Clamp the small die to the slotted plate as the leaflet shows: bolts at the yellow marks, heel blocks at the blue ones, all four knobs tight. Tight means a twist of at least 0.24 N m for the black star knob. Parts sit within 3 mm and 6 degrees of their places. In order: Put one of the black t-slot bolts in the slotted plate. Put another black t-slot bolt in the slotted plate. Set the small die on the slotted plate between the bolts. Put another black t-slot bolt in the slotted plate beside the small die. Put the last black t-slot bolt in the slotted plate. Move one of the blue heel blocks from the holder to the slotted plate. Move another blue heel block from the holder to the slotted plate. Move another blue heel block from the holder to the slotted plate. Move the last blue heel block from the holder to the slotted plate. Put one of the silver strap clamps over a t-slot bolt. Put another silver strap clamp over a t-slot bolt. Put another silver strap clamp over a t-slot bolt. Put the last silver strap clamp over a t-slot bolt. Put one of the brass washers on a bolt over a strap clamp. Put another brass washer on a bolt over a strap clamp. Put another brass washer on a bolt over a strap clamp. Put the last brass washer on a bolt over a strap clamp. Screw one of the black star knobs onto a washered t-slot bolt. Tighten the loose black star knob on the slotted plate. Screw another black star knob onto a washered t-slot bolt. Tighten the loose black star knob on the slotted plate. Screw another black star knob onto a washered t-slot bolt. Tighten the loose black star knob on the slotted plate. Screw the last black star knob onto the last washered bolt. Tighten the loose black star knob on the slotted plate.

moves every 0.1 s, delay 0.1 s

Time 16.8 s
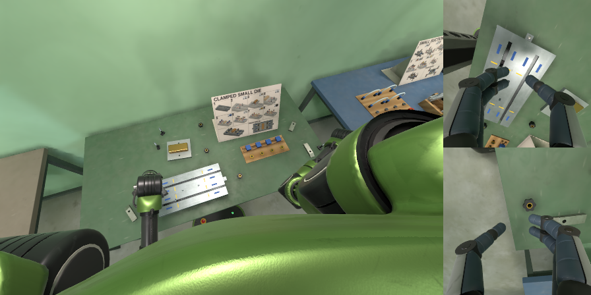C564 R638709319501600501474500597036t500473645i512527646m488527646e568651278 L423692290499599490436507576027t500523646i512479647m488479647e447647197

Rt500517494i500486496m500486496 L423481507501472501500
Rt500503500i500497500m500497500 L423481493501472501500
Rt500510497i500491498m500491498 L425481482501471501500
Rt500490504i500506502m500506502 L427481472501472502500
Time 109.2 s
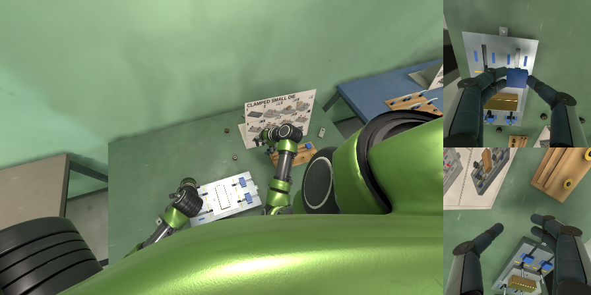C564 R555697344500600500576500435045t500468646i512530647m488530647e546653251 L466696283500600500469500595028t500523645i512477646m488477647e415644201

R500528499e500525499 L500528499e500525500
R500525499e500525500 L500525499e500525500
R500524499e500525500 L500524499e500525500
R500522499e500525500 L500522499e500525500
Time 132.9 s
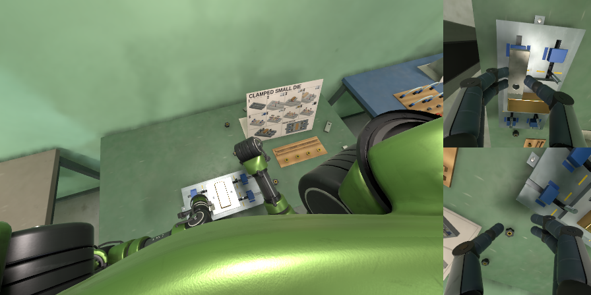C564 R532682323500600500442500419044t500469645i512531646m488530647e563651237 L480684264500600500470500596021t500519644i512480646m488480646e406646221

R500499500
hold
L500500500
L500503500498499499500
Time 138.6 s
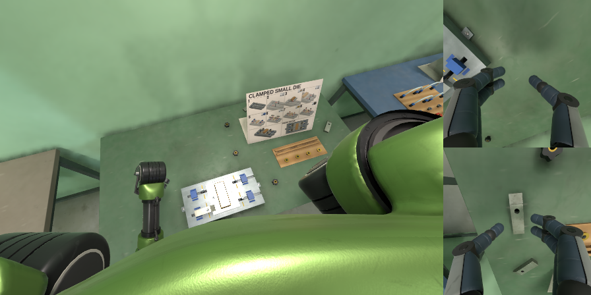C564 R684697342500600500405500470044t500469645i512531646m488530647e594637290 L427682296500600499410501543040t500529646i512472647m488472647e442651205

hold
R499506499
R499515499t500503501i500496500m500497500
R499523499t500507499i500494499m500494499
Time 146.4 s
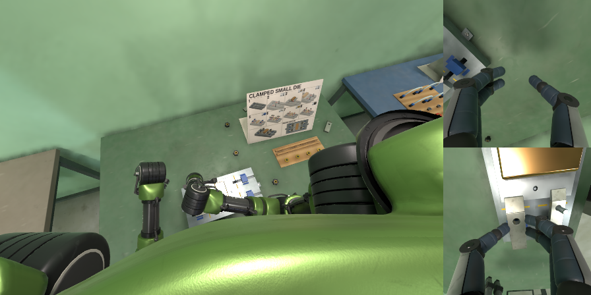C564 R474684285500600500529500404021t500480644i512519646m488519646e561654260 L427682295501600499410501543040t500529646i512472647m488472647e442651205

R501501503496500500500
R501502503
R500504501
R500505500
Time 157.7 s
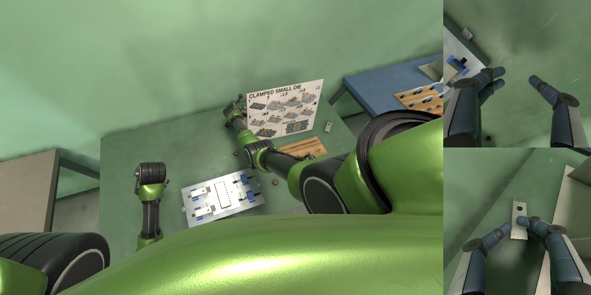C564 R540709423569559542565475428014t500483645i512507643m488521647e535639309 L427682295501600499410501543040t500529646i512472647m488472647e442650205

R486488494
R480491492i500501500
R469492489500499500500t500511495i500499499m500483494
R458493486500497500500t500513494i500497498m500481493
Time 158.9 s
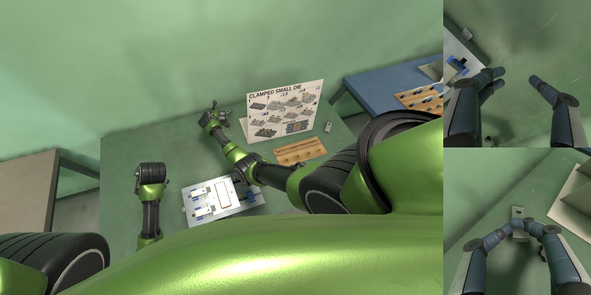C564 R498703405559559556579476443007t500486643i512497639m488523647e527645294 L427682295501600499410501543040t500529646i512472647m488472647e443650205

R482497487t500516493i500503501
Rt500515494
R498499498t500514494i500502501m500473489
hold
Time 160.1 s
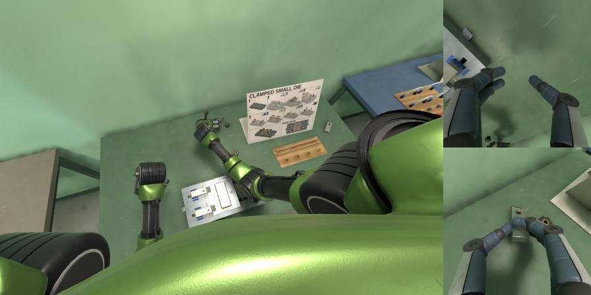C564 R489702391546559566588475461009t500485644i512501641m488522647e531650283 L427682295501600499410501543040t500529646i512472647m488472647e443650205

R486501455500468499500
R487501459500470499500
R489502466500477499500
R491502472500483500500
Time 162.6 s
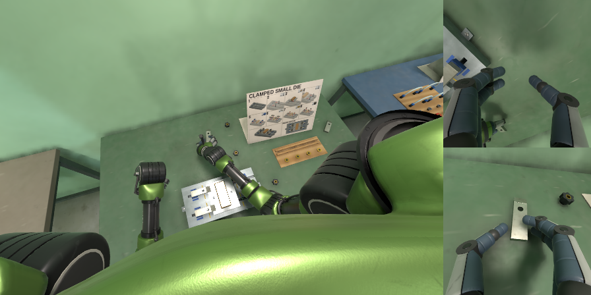C564 R478709364504558581595473515034t500475644i512520645m488531647e550655260 L427682295501600500410501543040t500529646i512472647m488472647e442651205

Rt500490502i500504501
Rt500491502
L503500504500498500500t500503500i500497500m500498500
L509501513500495500500
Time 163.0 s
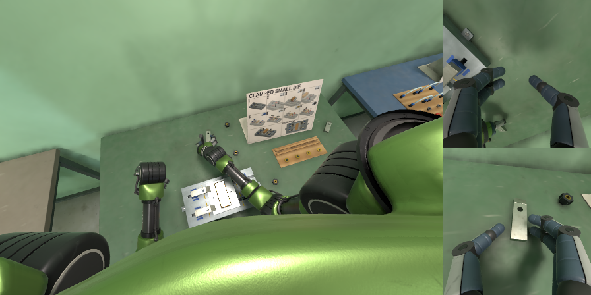C564 R478708365503558581595473515041t500470644i512527646m488528647e550655260 L427682295500600500410501543040t500529646i512472647m488472647e442651206

R500497499t500493502 L518503527500487500500m500498500
R500488500t500494502 L528505542500476500500i500499500
R503477499498501499500 L535506552506466499500
R508466497496503500500t500503500 L539506556518460498500
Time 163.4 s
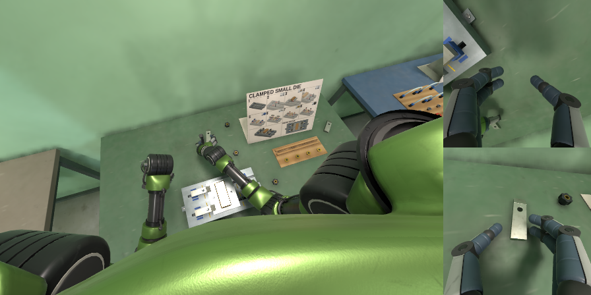C564 R478707364504559581595473515046t500464646i512527646m488528647e551655260 L432683303500600500405501530044t500531646i512470647m488470647e441653217

R520461490490506501500t500507499 L538506551528456494500
R534460482483511502500t500507499 L533505543533454487500
R547463476474516504500 L526504534532453479500
R554468474465521507500 L520503527528453472500
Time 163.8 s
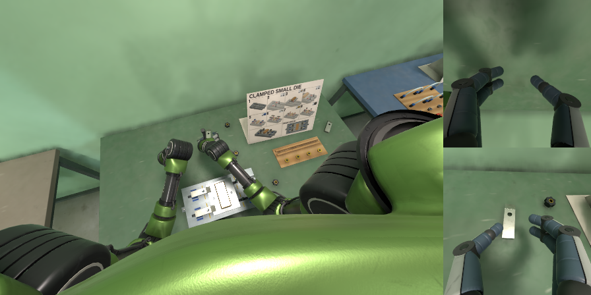C564 R484695361508567574596476512042t500469646i512527646m488528647e553655256 L445685322501596527402507480045t500531646i512470647m488470647e442655230

R558472474459525511500 L516503523522452467500
R560474474458527514500 L514503520517452464500
R560477473462526515500 L512503519511451463500
R558480473470524514500 L512502517505450462500
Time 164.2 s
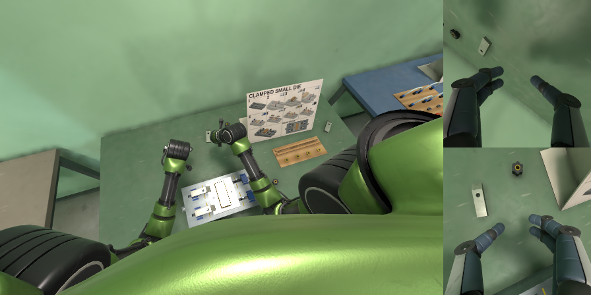C564 R504685351512593534599489493040t500470646i512527646m488528647e551655257 L452686333508582557438549439045t500531646i512470647m488470647e442655230

R549487476479519511500 L512501516499450463500
R537496481487514508500 L512501516493450464500
R523502488492509504500 L513500518486450466500
R511503494496505502500 L514501521480451468500
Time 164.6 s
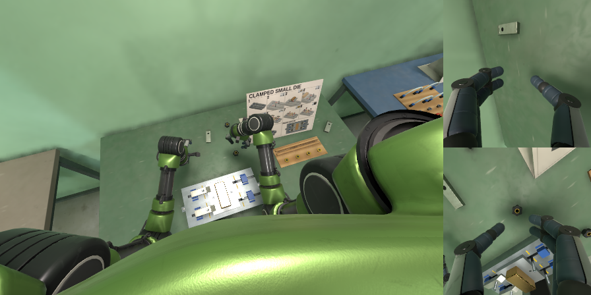C564 R521681342501600503596500471040t500470646i512527646m488528647e550655255 L456687339506577563509563423045t500531646i512470647m488470647e442655234

L516501526474452472500
L518502531468453477500
L523502538463456484500
L528504544461459492500
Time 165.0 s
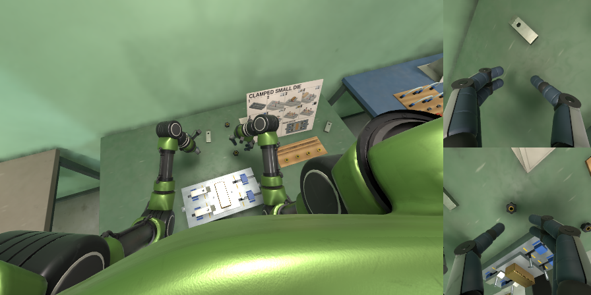C564 R524681341500600500594500467040t500470646i512527646m488528647e550654254 L462688348503591541571527435045t500531646i512470647m488470647e444653252

L533506549467460497500
L535511550480457498500
L532515544492459499500
L522519530499467499500
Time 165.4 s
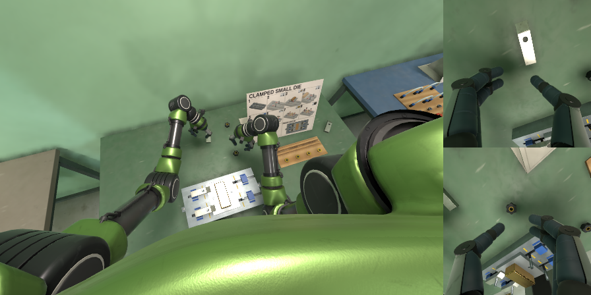C564 R524682340500600500594500467040t500470646i512527646m488528647e550654253 L473691363499600501596501474045t500531646i512470647m488470647e447641281

L512517517501479500500
L504512506502489500500
L501506501502496500500
L499502499
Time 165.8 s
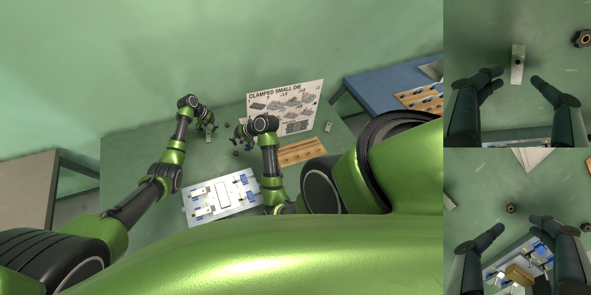C564 R524681340500600500594500467040t500470646i512527646m488528647e550654253 L479697372500600499600500505045t500531646i512470647m488470647e450637286

hold
hold
hold
hold
R499500499
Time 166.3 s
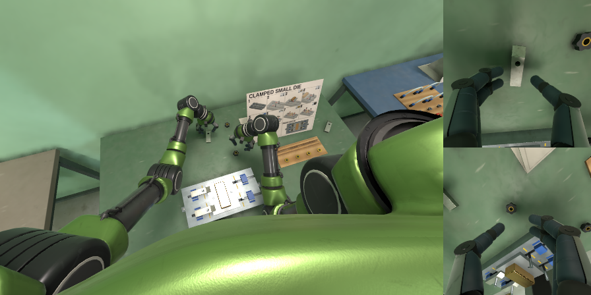C564 R524681340500600500594500467040t500470646i512527646m488528647e550654254 L479697372500600500600500506045t500531646i512470647m488470647e450638285

hold
L500499499
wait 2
L500507499
L500516499t500497500i500503500m500503500
L499524499500501500500t500492498i500505499m500506499
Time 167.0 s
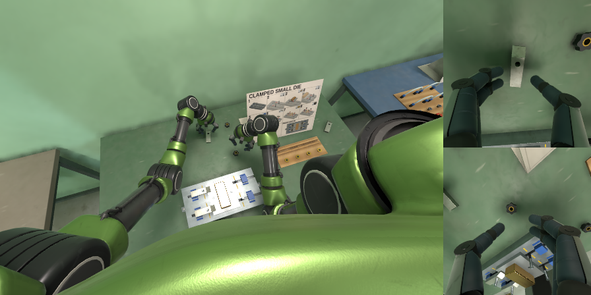C564 R524682341500600500594500467040t500470646i512527646m488528647e550654254 L479699372500600500600500506045t500531646i512470647m488470647e450638285

L499526499t500497500i500503500m500503500
L499523499t500491498i500507499m500507499
L500519499t500502500i500500501m500499500
L500511499t500502500m500499500
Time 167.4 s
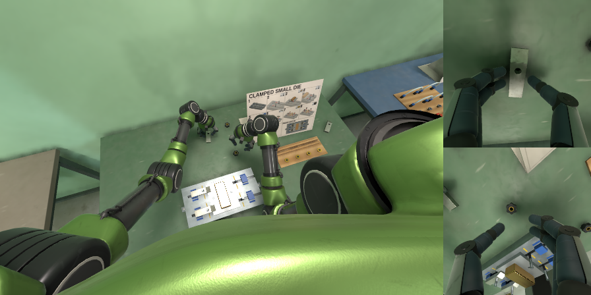C564 R524682340500600500594500467040t500470646i512527646m488528647e550654253 L479708372500600500600500505033t500525645i512475646m488475646e450637287

hold
Lt500502501i500499500
Lt500497501i500505500m500504501
Lt500496500m500504500
Lt500495500i500505500m500505500
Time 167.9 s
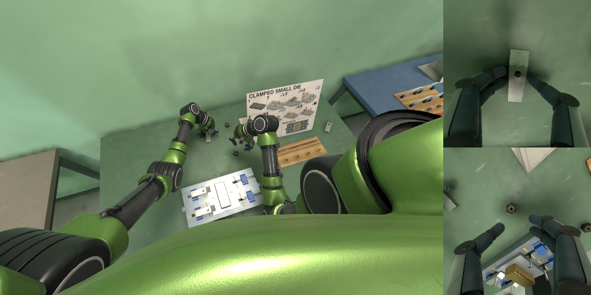C564 R524682341500600500594500467040t500470646i512527646m488528647e550654254 L479710372500600500600500505037t500528645i512474647m488474646e450637287

Lt500495500i500505500m500506500
Lt500495500i500505500
Lt500495500i500505500m500505500
Lt500495498i500505498m500504498
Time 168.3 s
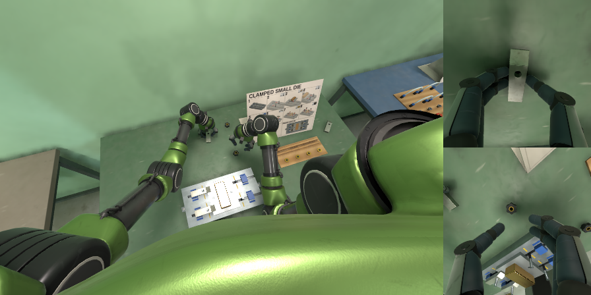C564 R524682341500600500594500467040t500470646i512527646m488528647e550654254 L479710372500600500600500505026t500522646i512480647m488479647e450637287

Lt500483493i500514495m500514495
Lt500472485i500522490m500522490
Lt500469483i500525489m500524489
Lt500470484m500525489
Lt500472486i500526489
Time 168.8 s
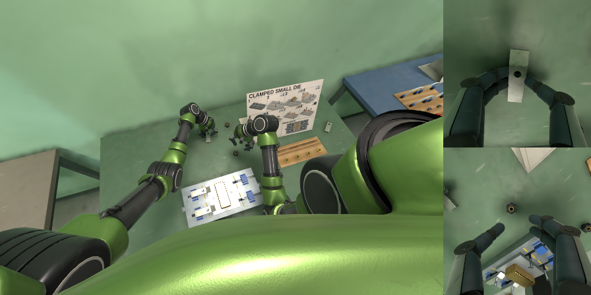C564 R524682340500600500594500467040t500470646i512527646m488528647e550654253 L479710372500600500600500505021t500519644i512481646m488481646e450637287

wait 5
L501499499
hold
hold
hold
L500488499500501500500
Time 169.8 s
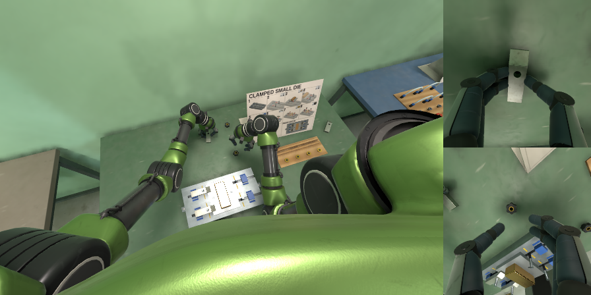C564 R524682340500600500594500467040t500470646i512527646m488528647e550654253 L479710372500600500600500505021t500519644i512481646m488481646e450637287

L499476496500504500500
L499462484500515500500
L499455468501528500500
L499456451503541499500
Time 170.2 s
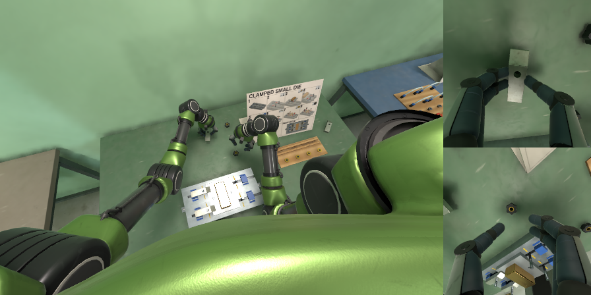C564 R524682340500600500594500467040t500470646i512527646m488528647e550654253 L479701369500600500600500495021t500519644i512481646m488481646e450638285

L498461440508548499500
L498471437519547500500
L498478439531542499500
L498483444537541501500
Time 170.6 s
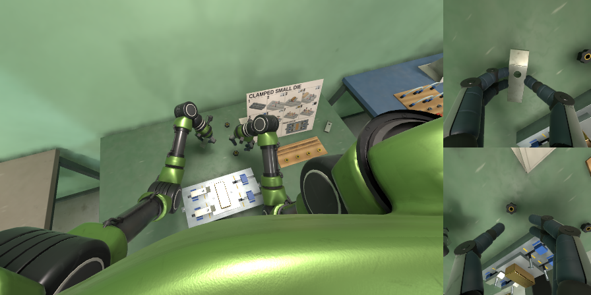C564 R524682340500600500594500467040t500470646i512527646m488528647e550654253 L479689350504599516583506444021t500519644i512481646m488481646e448646271

L498485450539543506500
L498487457536546513500
R500500499 L499490464532547519500
L499492470527549524500
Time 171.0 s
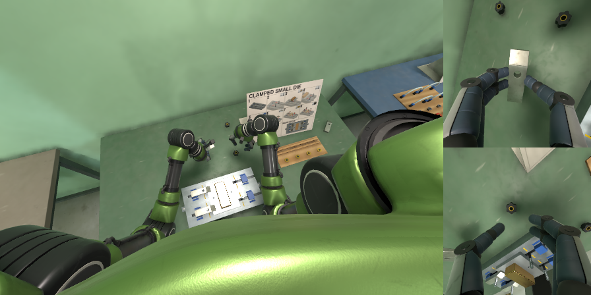C564 R524681341500600500594500467040t500470646i512527646m488528647e550654254 L478683335516583554543544421021t500519644i512481646m488481646e444654241

L499493474523549528500
L499492476519549532500
L500492477515549535500
L500492477511548537500
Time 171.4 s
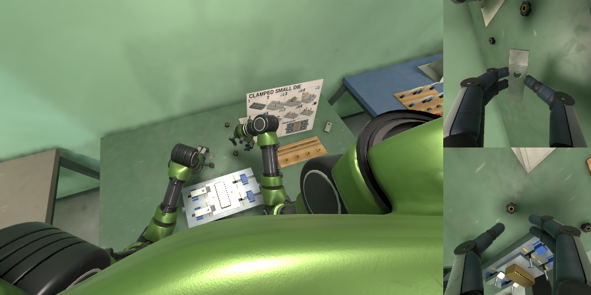C564 R524682341500600500594500467040t500470646i512527646m488528647e550654254 L478681326525573564476569431021t500519644i512481646m488481646e440654227

L500492478508548538500
L500491477505547539500
L500491476502547540500
L500489471498547539500
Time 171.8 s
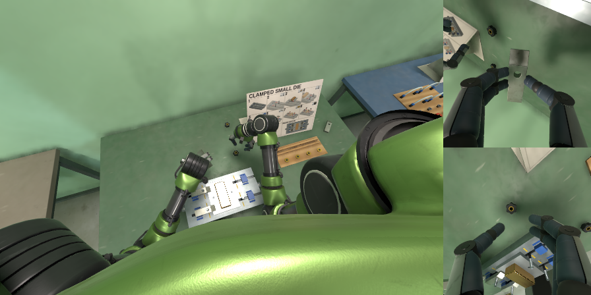C564 R524682341500600500594500467040t500470646i512527646m488528647e550654254 L478678319525579555417547471021t500519644i512481646m488481646e437654223

L501488467494548538500
L501485461490549535500
L500483454486550531500
L499481445482552526500t500473487i500526488m500526488
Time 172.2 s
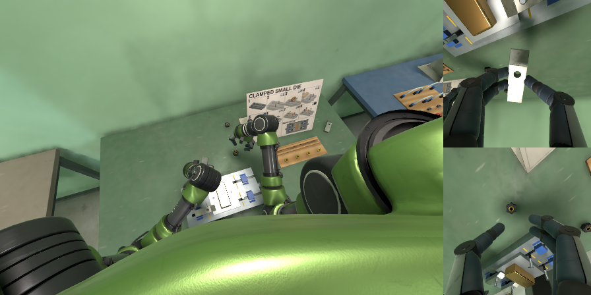C564 R524682341500600500594500467040t500470646i512527646m488528647e550654254 L478674306514592536403505525021t500519644i512481646m488481646e433654223

L499481438480553521500
L499483435480552515500
L499488435482549511500
L499498447488541507500
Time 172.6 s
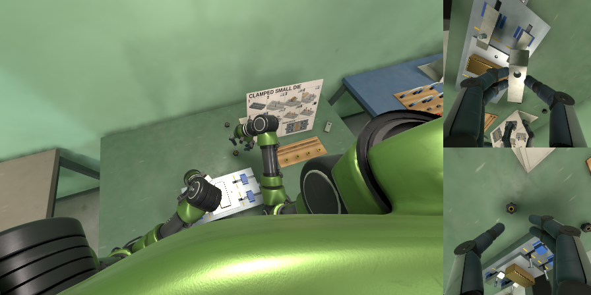C564 R524682341500600500594500467040t500470646i512527646m488528647e550654254 L478668285504600508438496578021t500519644i512481646m488481646e426653220

L499508462494531503500
L500510479497519501500
hold
hold
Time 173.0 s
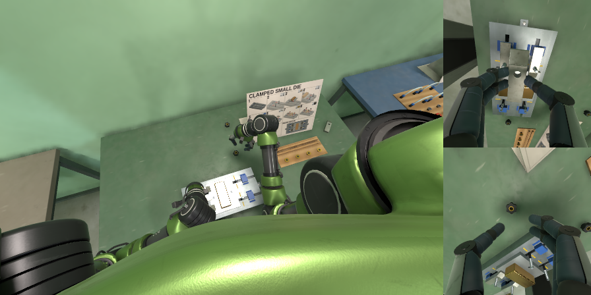C564 R524682341500600500594500467040t500470646i512527646m488528647e550654254 L477670272500600500469500595021t500519644i512481646m488481646e415649218

hold
hold
L500499499500500499500
hold
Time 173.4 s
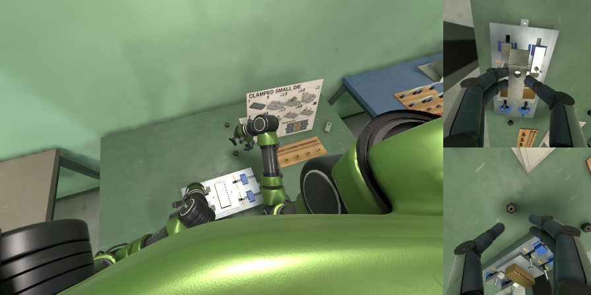C564 R524682341500600500594500467040t500470646i512527646m488528647e550654254 L477671272500600499470501595021t500519644i512481646m488481646e414649217

B500497500
B499489500
B497476500
B496463501
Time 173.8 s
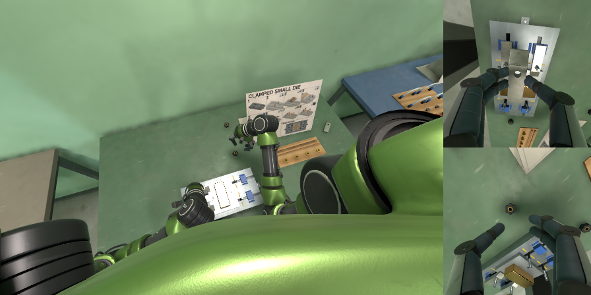C564 R525681341500600500594500467040t500470646i512527646m488528647e551654254 L478671272501600499470501595021t500519644i512481646m488481646e415649217

B495451501
B494444501
B493440501
B493442501
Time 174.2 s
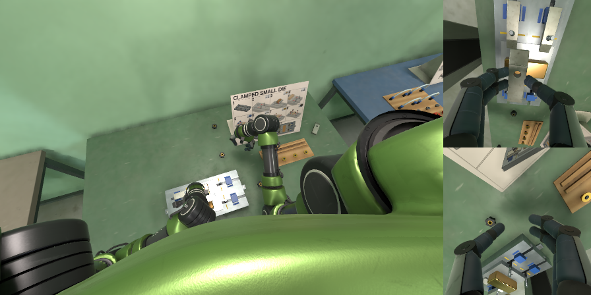C564 R524682341500600500594500467040t500470646i512527646m488528647e547654254 L478671272501600499470501595021t500519644i512481646m488481646e411649217

B494447501
B495456501
B497466501
B498480500
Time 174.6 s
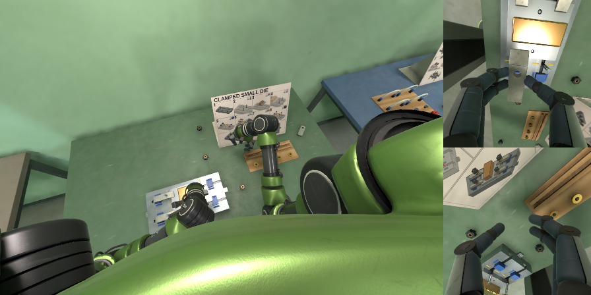C564 R523682341499600500594501467040t500470646i512527646m488528647e546654254 L476670272500600499470501595021t500519644i512481646m488481646e410649216

hold
Lt500474488i500527487
hold
hold
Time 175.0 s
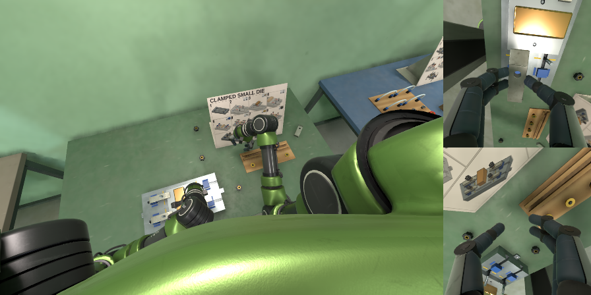C564 R523682341500600500594500467040t500470646i512527646m488528647e550654254 L477671272501600499470501595021t500519644i512481646m488481646e413648216

hold
hold
hold
hold
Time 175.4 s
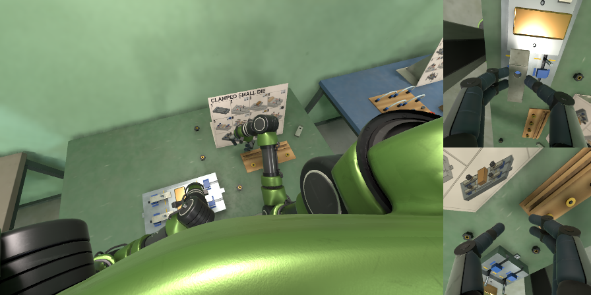C564 R524682341500600500594500467040t500470646i512527646m488528647e550654254 L477671272501600499470501595021t500519644i512481646m488481646e413649217

hold
L499506498
L500513498
L501523498
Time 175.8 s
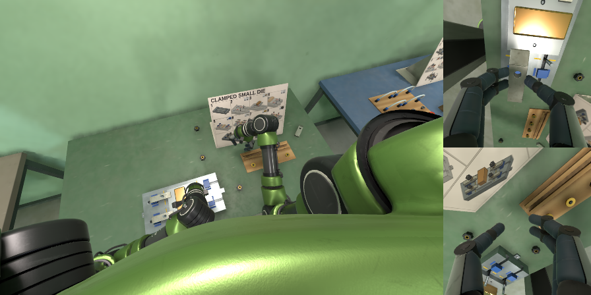C564 R524682341500600500594500467040t500470646i512527646m488528647e550654254 L477672272501600499470501595021t500519644i512481646m488481646e414649217

L502529498
L502528498
L501521498
L500512499
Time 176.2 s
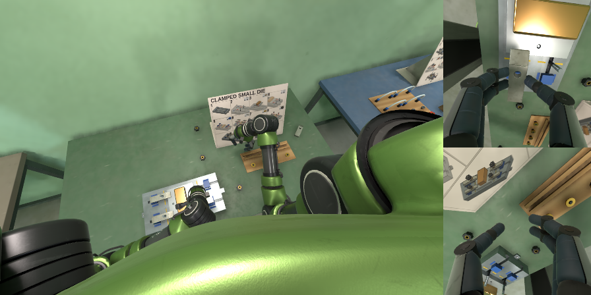C564 R524682341500600500594500467040t500470646i512527646m488528647e550654254 L478681272500600499470501595021t500519644i512481646m488481646e410647215

hold
hold
hold
L502501499
L502504499499501499500
